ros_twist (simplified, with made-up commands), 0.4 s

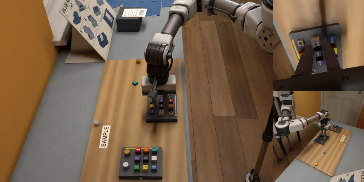R 605 40 66, 0 0 -100, 100 3 0, 23. Base. Camera 571 855 885, 10 -73 -67, -99 -5 -9

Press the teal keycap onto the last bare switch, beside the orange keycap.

twist: {linear: {x: 0.122, y: -0.213, z: 0.005}, angular: {x: 0.00, y: 0.00, z: 0.81}}
gripper: {position: 0.027}
cmd_vel: {linear: {x: 0.000, y: 0.000}, angular: {z: 0.000}}
